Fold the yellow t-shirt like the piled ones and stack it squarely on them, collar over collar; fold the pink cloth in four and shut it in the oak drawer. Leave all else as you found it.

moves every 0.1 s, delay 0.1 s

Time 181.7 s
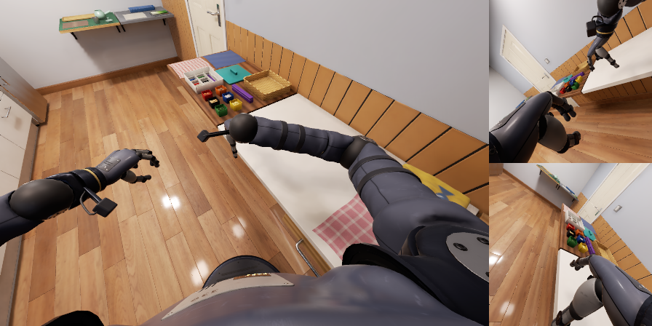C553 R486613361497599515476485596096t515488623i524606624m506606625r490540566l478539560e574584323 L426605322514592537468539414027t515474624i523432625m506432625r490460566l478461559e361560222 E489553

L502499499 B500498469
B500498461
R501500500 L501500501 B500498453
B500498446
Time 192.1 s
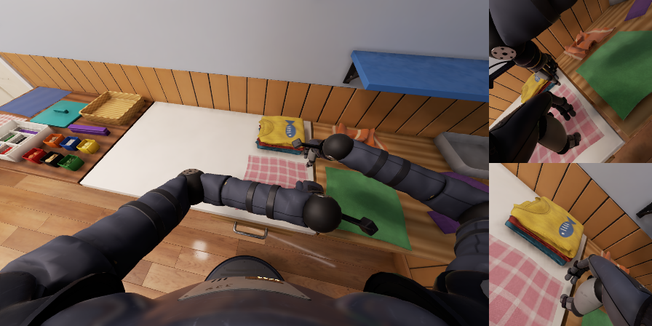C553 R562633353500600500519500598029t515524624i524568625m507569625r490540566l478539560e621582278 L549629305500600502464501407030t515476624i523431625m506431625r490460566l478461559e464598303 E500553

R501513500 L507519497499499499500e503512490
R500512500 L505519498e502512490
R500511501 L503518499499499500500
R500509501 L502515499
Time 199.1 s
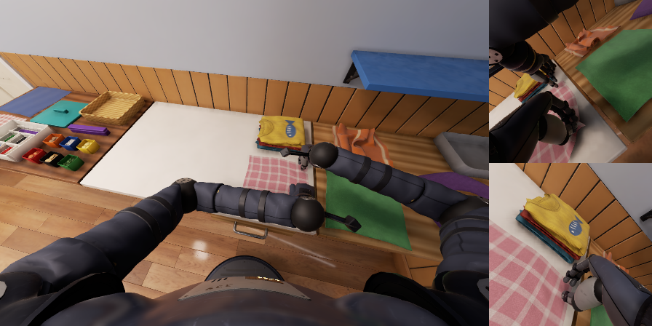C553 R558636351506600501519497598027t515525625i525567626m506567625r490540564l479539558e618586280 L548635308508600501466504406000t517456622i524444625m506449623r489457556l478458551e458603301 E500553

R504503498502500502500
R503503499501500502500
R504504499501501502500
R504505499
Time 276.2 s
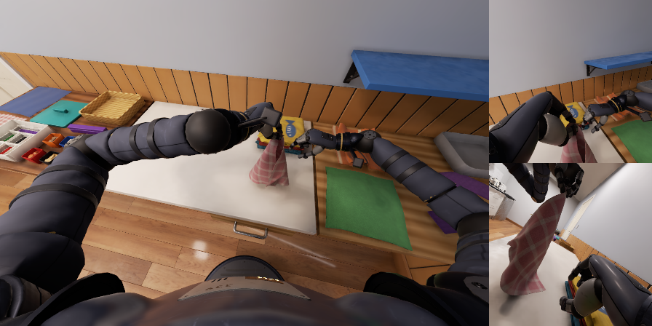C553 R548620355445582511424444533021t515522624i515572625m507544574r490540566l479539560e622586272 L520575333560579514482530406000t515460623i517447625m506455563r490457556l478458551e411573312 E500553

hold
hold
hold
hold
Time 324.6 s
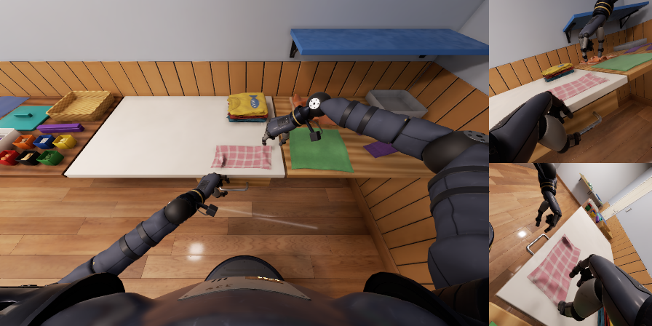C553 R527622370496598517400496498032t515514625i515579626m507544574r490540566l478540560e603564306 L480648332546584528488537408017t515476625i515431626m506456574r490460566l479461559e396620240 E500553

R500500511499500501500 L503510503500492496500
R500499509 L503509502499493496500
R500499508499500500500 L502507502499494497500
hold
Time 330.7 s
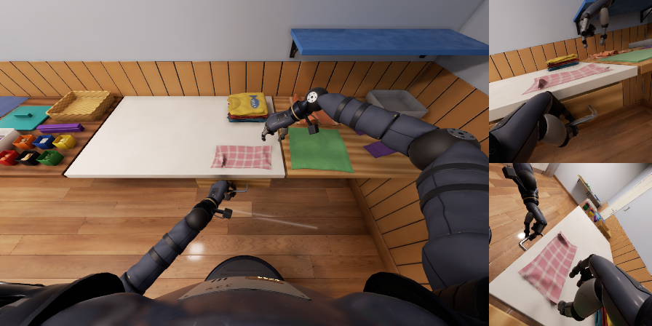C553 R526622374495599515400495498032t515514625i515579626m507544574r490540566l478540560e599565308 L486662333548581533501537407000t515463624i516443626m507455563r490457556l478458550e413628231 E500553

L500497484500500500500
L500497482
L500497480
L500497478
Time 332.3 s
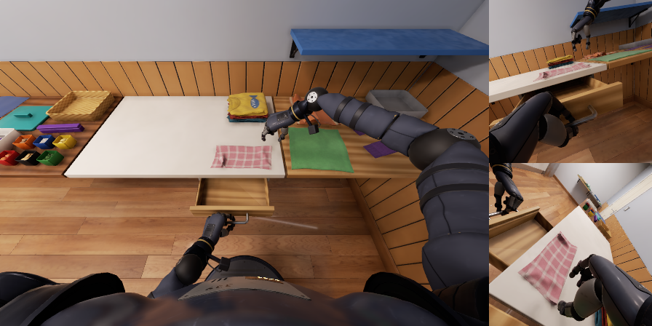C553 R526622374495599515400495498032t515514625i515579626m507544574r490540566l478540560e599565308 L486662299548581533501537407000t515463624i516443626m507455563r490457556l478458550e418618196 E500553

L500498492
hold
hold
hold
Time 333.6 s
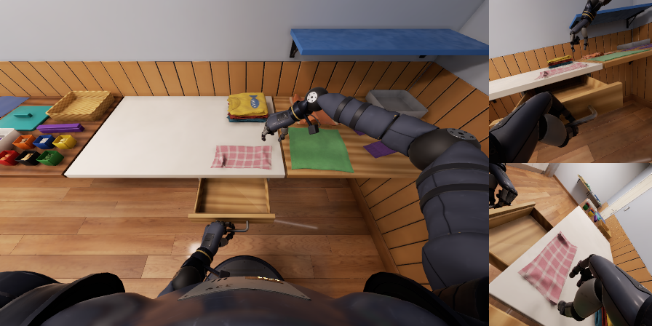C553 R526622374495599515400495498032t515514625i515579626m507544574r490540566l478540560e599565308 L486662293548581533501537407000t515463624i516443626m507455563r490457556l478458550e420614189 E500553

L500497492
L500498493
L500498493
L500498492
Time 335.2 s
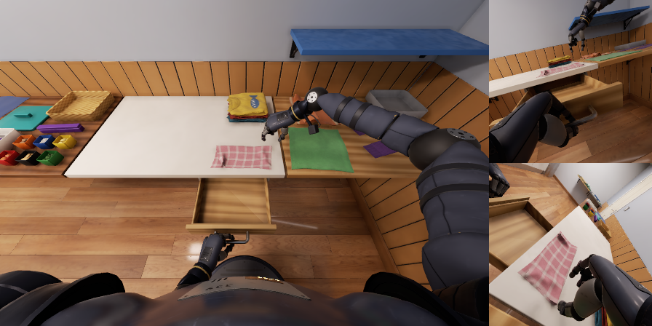C553 R526622374495599515400495498032t515514625i515579626m507544574r490540566l478540560e599565308 L487662283548581533501537407000t515463624i516443626m507455563r490457556l478458550e424606179 E500553

L500498493
L500498492
L500498492
L500498492
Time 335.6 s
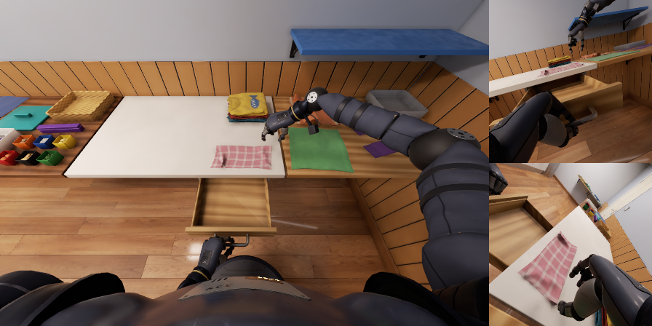C553 R526622374495599515400495498032t515514625i515579626m507544574r490540566l478540560e599565308 L487662280548581533501537407000t515463624i516443626m507455563r490457556l478458550e426604177 E500553

L500498493
L500498493
L500498494
hold
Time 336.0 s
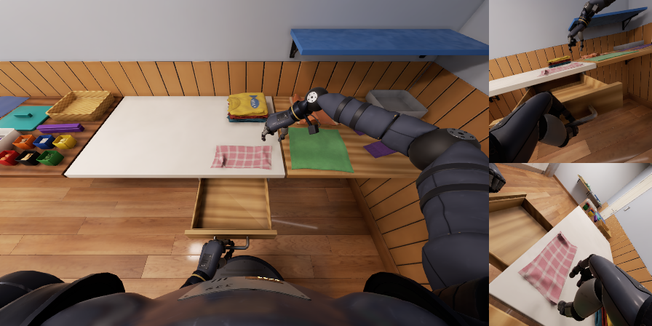C553 R526622374495599515400495498032t515514625i515579626m507544574r490540566l478540560e599565308 L487662278548581533501537407000t515463624i516443626m507455563r490457556l478458550e427602175 E500553

hold
L500498498
hold
L500500500
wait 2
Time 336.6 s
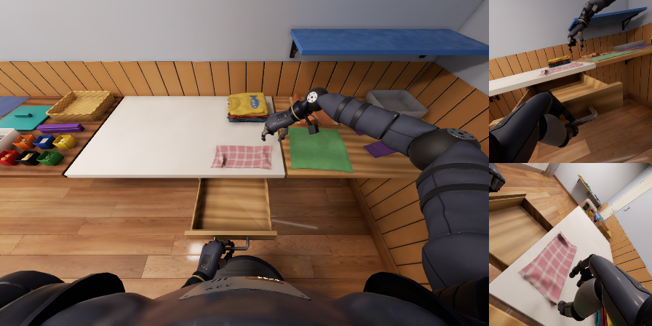C553 R526622374495599515400495498032t515514625i515579626m507544574r490540566l478540560e599565308 L487662278548581533501537407000t515463624i516444626m507455563r490457556l478458550e427603176 E500553

hold
Rt500503500i500498500 Lt502478491i504523490
Rt501507499i501493499m500500499r500500499l501500499 Lt501495498i501506498
Rt500502500i500499500m500499500r500499500l501500500 Lt500501500i500499500
Ri500501500 Lt500502500i499498500
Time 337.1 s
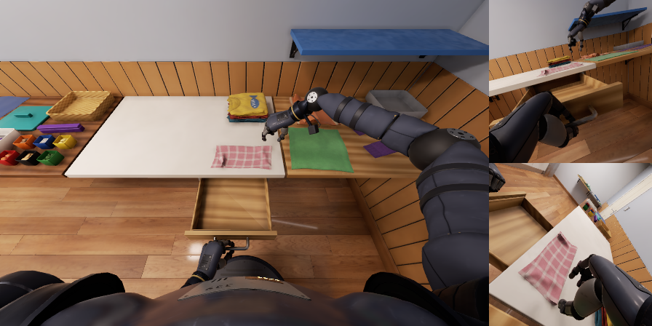C553 R526622374495599515400495498025t515519624i515575625m507544574r490540566l479539559e599565308 L487662278548581533501538407001t515465624i516442626m507455563r490457556l478458550e427603176 E500553

Lt500503500i499497500
Lt500504500i499495500m500500501r500501501l500500501
Rt500499500r500501500 Lt500508500i499491499m500502504r500502504l500502504
Lm500503506r500501503l501503504
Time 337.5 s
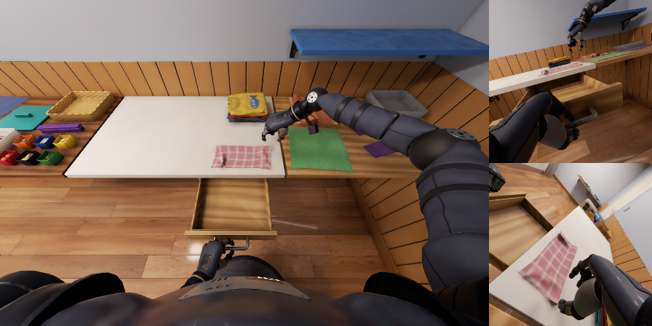C553 R526622374495599515400495498028t515517625i515577625m507543574r490540566l479539560e599565308 L487662278548581533501537407009t515470624i515437626m507455564r490458557l478459552e427603176 E500553

Lt500504500i500496500m500501504r500502506l501501503
Lm500500503r500501504l501502503
L500499499m500500502r500500504l501502503
R498500501499500500500 L500494498r500500503l501501503
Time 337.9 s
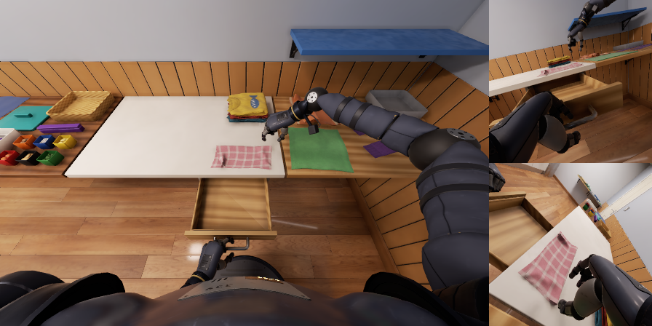C553 R526622374495599515400495498029t515516625i515577625m507543574r490540566l479540560e599565308 L487662278548581533501537407014t515474624i515432626m507457569r490459563l479462556e427602175 E500553

R496500503 L500490498500501501500m500500502
R494499503 L501489499500502501500m500500502r500500502
R494500503499500499500 L501490500500502501500r500500502l500500501
R494500504 L501489500501502502500m499500502
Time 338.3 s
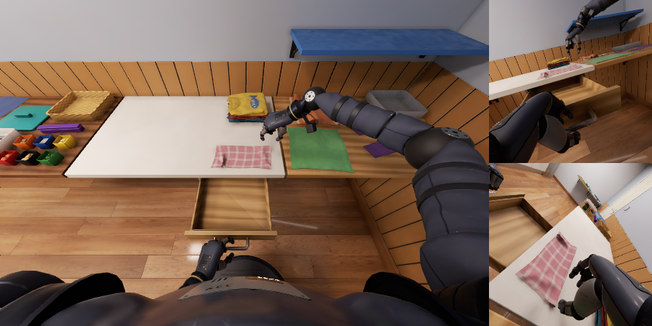C553 R524622375495599514400496498029t515516625i515577625m507543574r490540566l479540560e597565310 L487657277548582532499537407014t515474624i515433626m507457571r490459565l479462558e423601176 E500553

R493500504 L501488500501503502500m499500502l500499501
R492500504499501499500 L501487501501504502500
R492500504 L501486502501506503500m500499502
R491500504499500499500 L502485504501508504500
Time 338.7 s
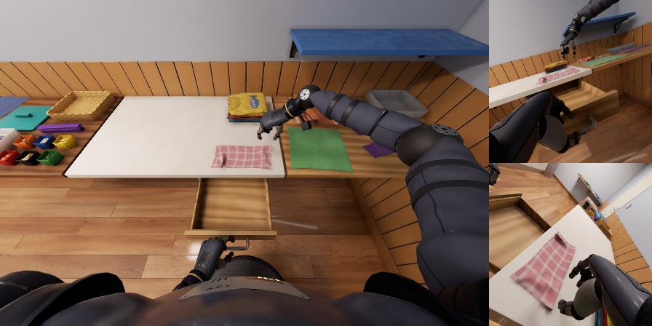C553 R521622377497599512400497499029t515516625i515577625m507543574r490540566l479540560e593565312 L487652278546583531492539408014t515474624i515433626m506457573r490459566l479461559e416602179 E500553

R492500504 L503485507501509505500t501505500i500495500
R491501504499500500500 L504484510501509506500t501510500i500490500
R492501505499500499500 L504484512501510506500t500509500
R491501504498500499500 L504486513501512507500
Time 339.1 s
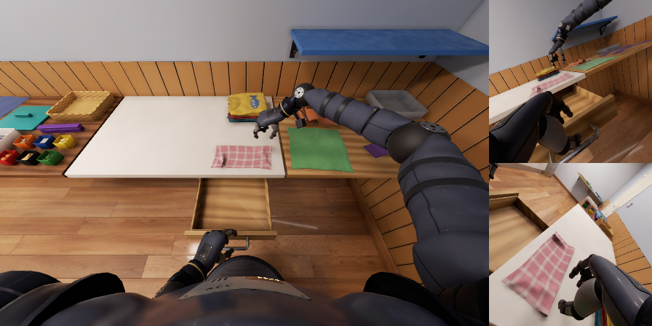C553 R517622379497599511400498499029t515516625i515577625m507543574r490540566l479540560e588565314 L489645282543586526476539411026t515482624i515424626m506456574r490459566l479461559e402608193 E500553

R491501504 L504487515501513507500
R491501504499500499500 L504488518502513507500
R491501504499500499500 L504488521502514508500
R491501504499500499500 L505489524502515509500
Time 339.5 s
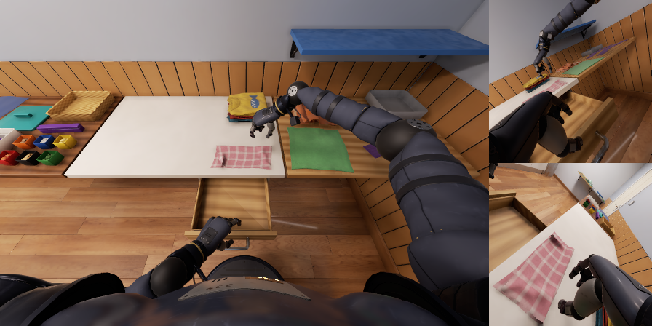C553 R514623380499600509400499499029t515516625i515577625m507543574r490540566l479540560e583565316 L490641289537591520455537419029t515484624i515423626m506456574r490459566l479461559e393614217 E500553

R491502504498500499500 L504490527501515509500
R491502503 L504490529501515509500
R492501502499500499500 L504490530502515509500
R492501502499500499500 L504490531502515509500
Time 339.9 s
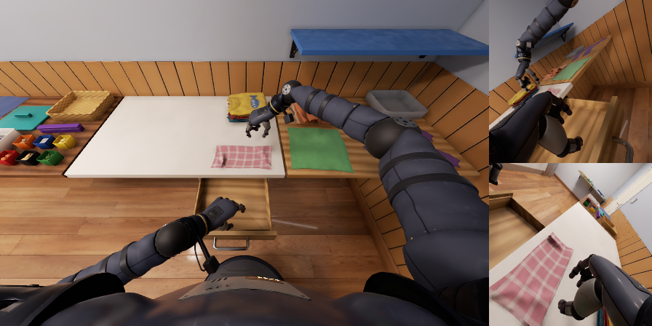C553 R510624382500600507400500499029t515516625i515577625m507543574r490540566l479540560e578565318 L492637300528595515433531432029t515484624i515423626m506456574r490459566l479461559e390615245 E500553

R492501502499500499500 L504490531502515508500
R491502502498500499500 L504489532502516508500
R492503501 L504489534502516509500
R493502501499501499500 L504490535501515509500
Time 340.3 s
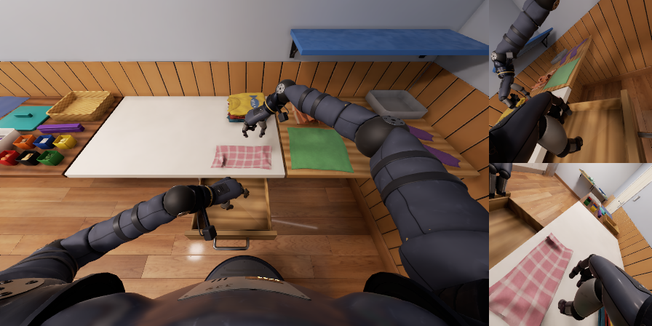C553 R506625382501600504400502499029t515516625i515577625m507543574r490540566l479540560e573566319 L493633314518597513416522451029t515484624i515423626m506456574r490459566l479461559e391609268 E500553

R494502501499501499500 L504491535501515509500
R493502500e492498502 L503492534502515509500
R493503499499500500500e493497502 L503494532502515508500
R494503499499500499500e492499502 L503496531502513507500
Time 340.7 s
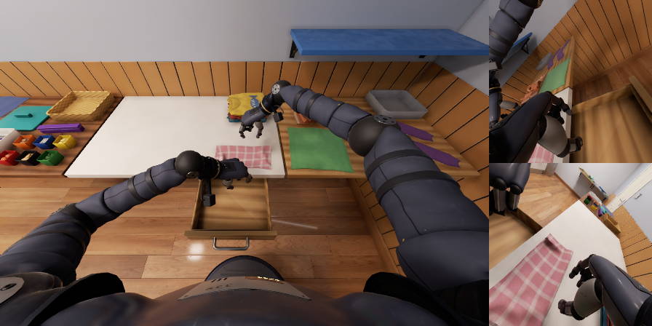C553 R504626382502600503400502500029t515516625i515577625m507543574r490540566l479540560e569565320 L494630329508599512405511471029t515484624i515423626m506456574r490459566l479461559e396601286 E500553

R494504499 L503498530501511507500
R494506499 L502500530501509506500
R495507499499500500500 L502502530501508504500
R495507499 L501503528501508504500
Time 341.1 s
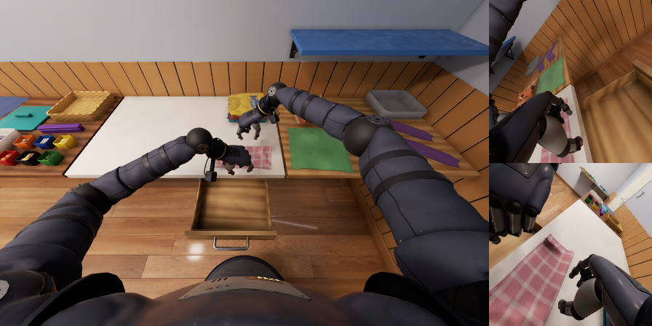C553 R501628382503600502400503500029t515516625i515577625m507543574r490540566l479540560e566567320 L494630342501599513401503485029t515484624i515423626m506456574r490459566l479461559e402596296 E500553

R495507499 L501503526501507504500
R496508499 L501503522502506504500
R496508499499500499500 L501503518502506504500
R496507499 L501504514501505503500
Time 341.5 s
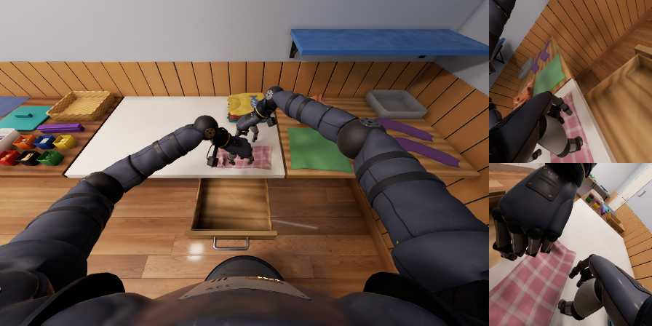C553 R499632382504600501400504499029t515516625i515577625m507543574r490540566l479540560e563568320 L494631352497599515400497496029t515484624i515423626m506456574r490459566l479461559e408593301 E500553

R496507499 L500505511500503502500
R497508498 L500506508
R497507498 L500506506
R497506499 L500507505
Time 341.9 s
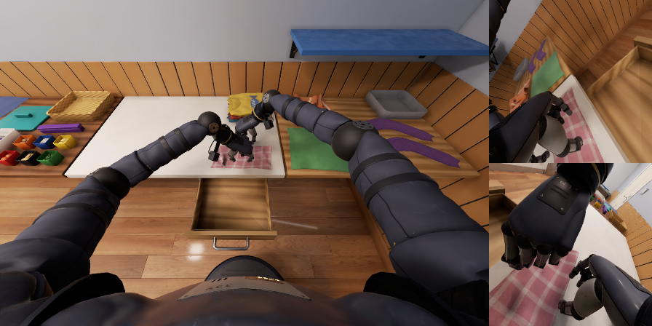C553 R498635381504600500400504499029t515516625i515577625m507543574r490540566l479540560e562570320 L495634356495599515400495498029t515484624i515423626m506456574r490459566l479461559e411593303 E500553

R498505499 L500507504
R498505499499500500500 L500507502
R499504499 L500505501
R499503499 L500503500
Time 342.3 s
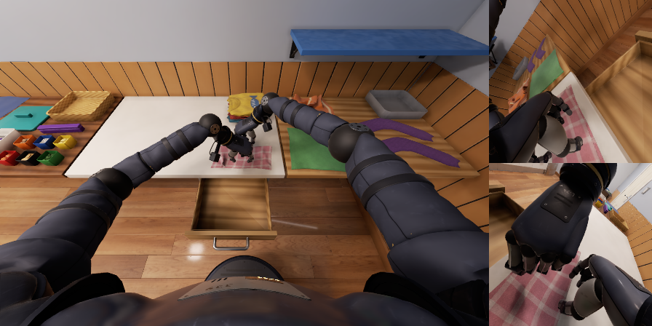C553 R497637381504600499400504499029t515516624i515577625m507543574r490540566l479540560e560571320 L495637357495599515400495498029t515484624i515423626m506456574r490459566l479461559e412594303 E500553

L500501500
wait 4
L500500500
L500501500
hold
hold
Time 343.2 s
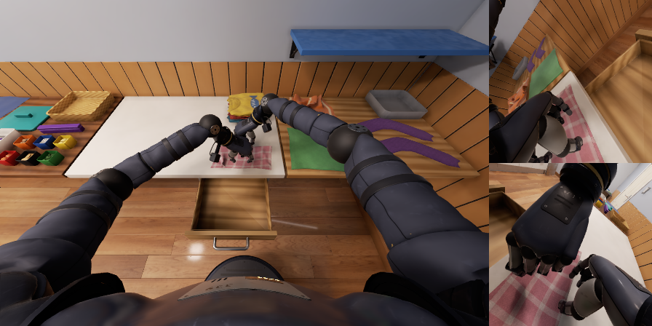C553 R497637381504600499400504499029t515516625i515577625m507543574r490540566l479540560e560572320 L495637357495599515400495498029t515484624i515423626m506456574r490459566l479461559e412594303 E500553

hold
R500501500 L500502501
R500503500 L500504501
R499505500501500500500 L500505501
R499505500 L499506501
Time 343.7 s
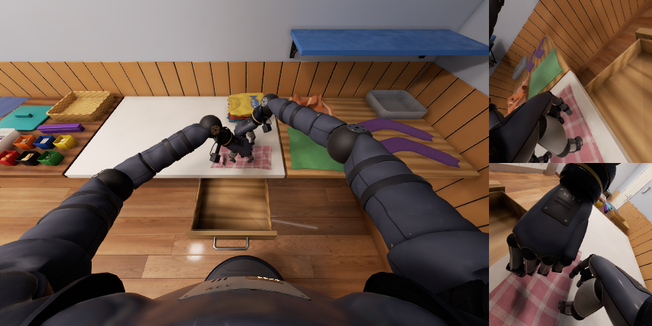C553 R497638381504600499400504499029t515516625i515577625m507543574r490540566l479540560e560572319 L494638357495599515400495498029t515484624i515423626m506456574r490459566l479461559e413595302 E500553

R500505499 L499506501501500500500
R500504499 L500504501
L500502501
hold
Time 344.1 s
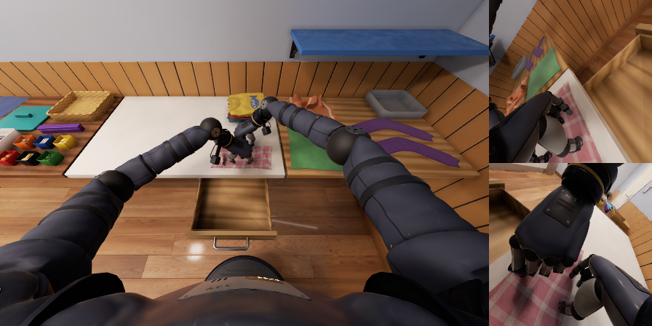C553 R497640380504600500400504499029t515516625i515577625m507543574r490540566l479540560e560573319 L494640358495599515400495498029t515484624i515423626m506456574r490459566l479461559e413595302 E500553

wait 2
R500500500 L500500500
R500502500 L500502500
L500503500
R500502500 L499503500
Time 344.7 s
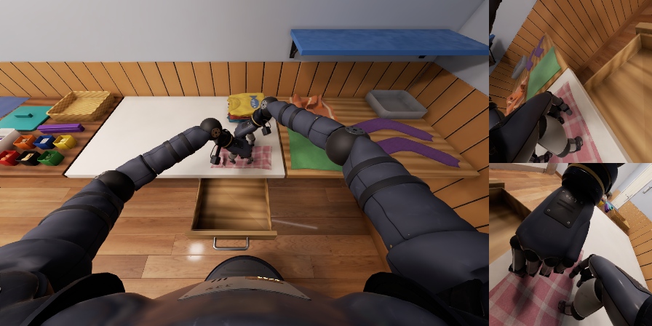C553 R497641381504600500400504499029t515516625i515577625m507543574r490540566l479540560e559574319 L494641358495599516400496498029t515484624i515423626m506456574r490459566l479461559e413596302 E500553

L499504500
R500502500500500499500
R500502500
R500503500 L499504501
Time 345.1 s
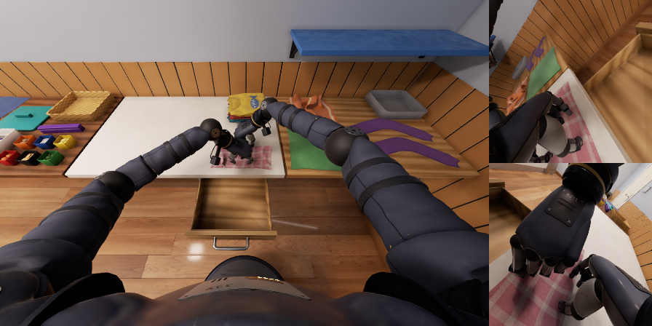C553 R497641381505600500400505499029t515516625i515577625m507543574r490540566l479540560e559574319 L494641358496599516400496498029t515484624i515423625m506456574r490459566l479461559e413596302 E500553

Li500499500
R501504500
Rt500503500i500497500 Lt500496500i500503500r500500499
Rt501509499i501492499m500500498r500500498l500500499 Lt501491499i501509499m500500498r500500498l500500499
Rt501514498i502487498m500500497r500500497l500500497 Lt501486498i501513498m500500497r500500497l500500497
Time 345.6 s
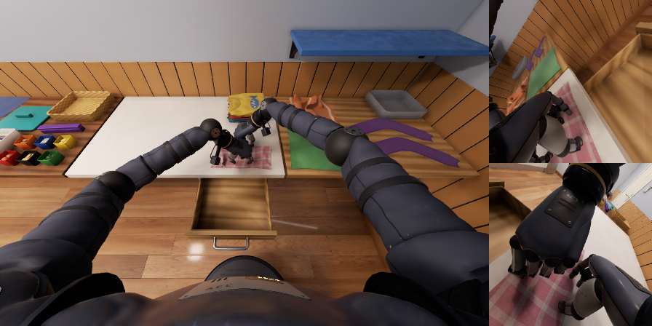C553 R497641381504600501400504499027t515518625i515576625m507543574r490540566l479540560e559574320 L494641359496599516400496498027t515482624i515424625m506456574r490459566l479461559e413596302 E500553

Rt501517497i502482497m500500497r500500497 Lt501484497i502517497m500500497r500500497l501500497
Rt500513497m500500497r500500497l501500497 L499504500t499504501i499497501m500500502r500500501l500500501
R501502500t500505499i500495499m500500497r500500497 Li499490502m500500502l500500502
R500502500t500500501i500500501m500500497r500500497l500500498 L499503500i498486503m500500502
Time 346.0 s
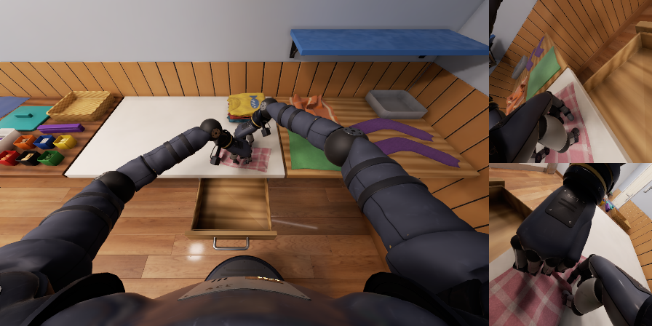C553 R497642381505600500400505499001t516535621i517559622m507543570r490540562l479540556e559574319 L494641358496599516400496498011t515472623i516437623m506457573r490460564l479461558e413596302 E500553

R500503501t499497502i499503502m500500497r500500497l500500498 Li498487502m500500501r500500501l500500501
Rt499497501i499504502m500500497l500500498 Li499488502
Rt499498501i499504502m500501498r500501499l500501499
R501504501m500501501l500501500 Li500492501
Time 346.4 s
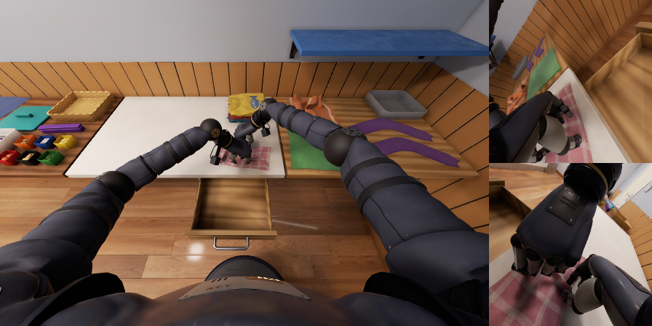C553 R497642381505600500400505499003t516533623i516558623m507543566r490540559l479540554e558574320 L494641359496599516400496498023t515479625i515427626m506457574r490459566l478461559e413596302 E500553

Rt500498501m500500502r500501502l500500502 Li500493500
R501505501500500500500i499505502 Lt501498500i500496500
R501504501t500495501i499508502m500499503r499500503l501499502 Li500498500
Rt500491501i499512502m500499504r499501503l500499504 Lt500498500i500500501
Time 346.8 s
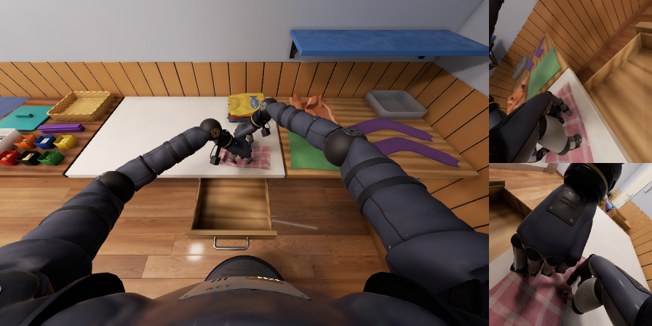C553 R497642381505600501400505499004t515532624i516558624m507543568r490541561l479540556e558574320 L494641359496599516400496498023t515478625i514424626m506457574r490459566l478461559e413596302 E500553

Rt500491501i499513502r500501503l500499504
Rt499492501i498513502r500500502l500499502 Li500501500
Rt499494500i498513502m499500502l500500501 Li500501500
R500504500t500497500i498514502r500499501 Li501502500
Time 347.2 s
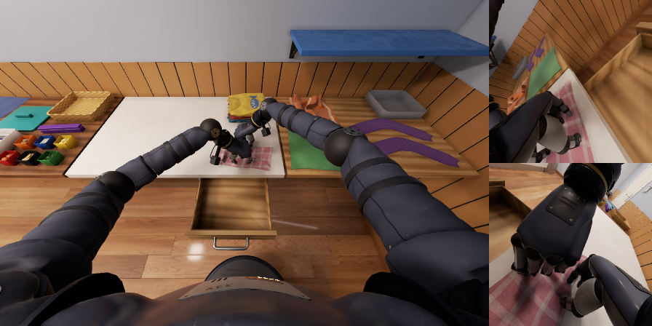C553 R497642381504600501400504499016t515522625i516564624m507542572r490541564l478539559e558574320 L494641359496599516400496498021t515477625i514426626m506457574r490459566l478461559e413596302 E500553

Rt500500499i498514502m500501502 Li501502500
Rt500502500i498513501r500499501 Li501502500
Rm500501501 Li501503500
R499504500t500504500i500500501 Lt501497499i501505499
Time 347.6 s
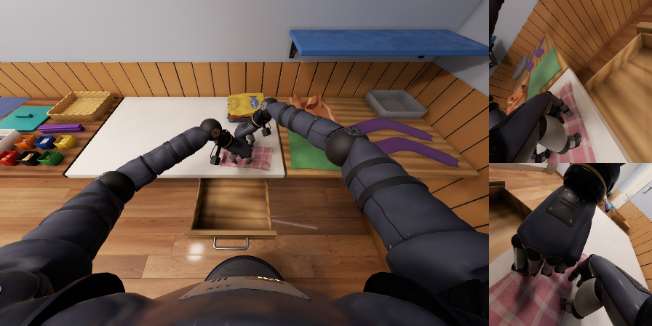C553 R497641381504600501400504499020t515522624i515572625m507543574r490540566l478539559e559574320 L494641359496599516400496498021t515477625i515426626m506457574r490459566l478461559e413596302 E500553

Rt501510498i502490499m500500498r500500498l501500498 Lt501492498i502510498m500500498r500500499l501500499
Rt501515496i502483496m500500497r500500497 Lt501486497i502515497m500500497r500500497l501500497
Rt501515496i502482495m500500497r500500497l501501497 Lt501485496i502516496m500500497
Rt500508499i501490498m500500497r500500497 L499504500t501488497i501512497m500500497r500500497l501500497
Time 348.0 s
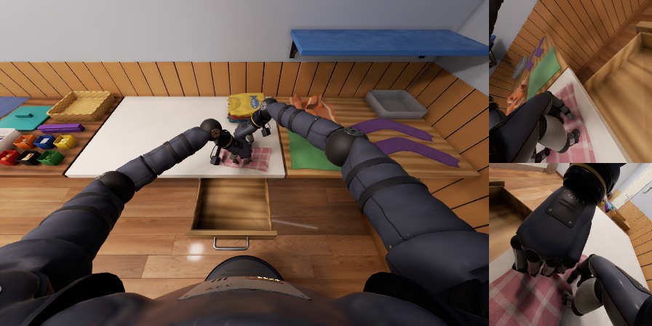C553 R497642381504600500400504499000t516535621i516558622m506543571r490540563l479539557e559574319 L494642359496599516400496498001t516465622i517441623m506457571r490460563l479461557e413596302 E500553

Rt500501501i500499501m500500497r500500497l501501498 L500503500t499511503i498489503m500500502r500500502l500500502
R501502500t500498501i500502501m500500497r500500497l500500498 L500503500i497483505m500500502r500500502l500500502
Rt499498501i499502501m500500497r500500497l500500498 Lt499516504i497480505
R500503501t499497501i499503501m500500497r500501498l500500498 Lt500507501i498482503m500500502r500500502l500500502
